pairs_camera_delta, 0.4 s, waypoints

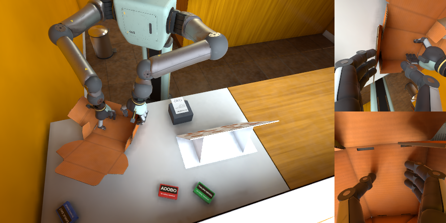R -350 62 1050, -4 56 83, 30 -79 54, 60, tips 0 -40 145, 23 38 147, 0 38 147, -23 38 147. L -171 25 889, -32 50 81, -93 -34 -16, 51, tips 0 32 145, 23 -37 147, 0 -37 147, -23 -37 147. Base. Camera 1713, 4 -57 -82

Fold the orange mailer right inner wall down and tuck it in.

R: position x=-1 y=+7 z=+12 rotation rx=-0.1 ry=+0.0 rz=-0.3 grip=+2 thumb thumb_x=+0 thumb_y=-4 thumb_z=+1 index index_x=+0 index_y=-2 index_z=+1 middle middle_x=+0 middle_y=+0 middle_z=+1 ring ring_x=+0 ring_y=+1 ring_z=+1 | L: position x=+10 y=+18 z=-18 rotation rx=-3.1 ry=+4.6 rz=-3.3 grip=-15 thumb thumb_x=+0 thumb_y=-6 thumb_z=-1 index index_x=+0 index_y=+9 index_z=-1 middle middle_x=+0 middle_y=+7 middle_z=-1 ring ring_x=+0 ring_y=+9 ring_z=-1 | base forward=+0 left=+0 turn_left=+0.0
